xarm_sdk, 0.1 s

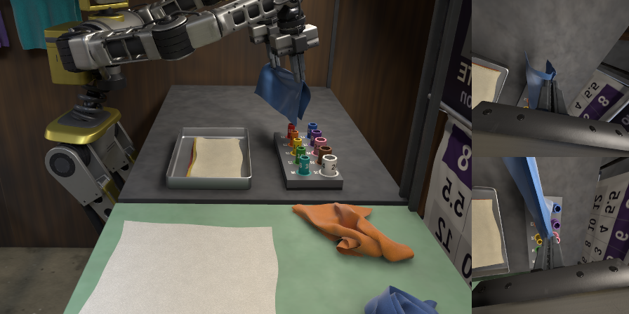R 617 -163 215, 20 9 -97, 89 40 22, 2. L 545 2 213, 20 10 -97, 89 39 23, 2. Base. Camera 603 -1304 507, -12 90 -42, 99 13 1
right.set_servo_cartesian([616.7, -162.8, 215.0, 167.0, 0.0, 114.3])
right.set_gripper_position(17)
left.set_servo_cartesian([544.8, 2.1, 212.7, 167.0, -0.3, 113.8])
left.set_gripper_position(17)
base.move(0.0, 0.0, 0.0)

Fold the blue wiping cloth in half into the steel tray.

right.set_servo_cartesian([616.6, -163.0, 214.9, 167.1, 0.1, 114.0])
right.set_gripper_position(18)
left.set_servo_cartesian([544.0, 2.9, 212.4, 167.0, -0.6, 113.8])
left.set_gripper_position(0)
base.move(-4.3, -0.1, -6.5)
